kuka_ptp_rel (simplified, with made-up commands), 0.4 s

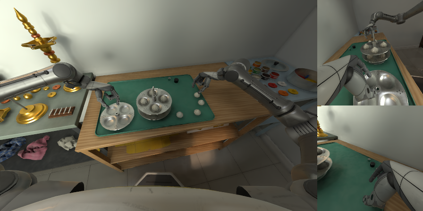R joints 38 58 -30 110 76 -62 30, 643 -227 85, -17 37 -91, 91 41 0, 27, tips 14 21 134, 16 80 135, 7 47 80, -11 44 72. L joints 42 80 -42 121 116 -57 -10, 493 260 96, -35 -22 -91, -54 84 0, 22, tips 14 -24 134, 16 -78 135, 7 -47 80, -11 -43 71. Torso joints 643. Camera 131 2 537, 63 1 -77, 2 -100 0

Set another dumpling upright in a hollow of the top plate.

R: PTP_REL {A1 -0.89, A2 -0.16, A3 0.32, A4 -6.14, A5 3.02, A6 1.55, A7 -7.38}
R: GRIP(27.2)
L: PTP_REL {A1 -2.03, A2 -1.40, A3 -2.52, A4 -0.28, A5 -2.56, A6 2.87, A7 -1.96}
L: GRIP(22.1)
SET_torso({t1 1.0})
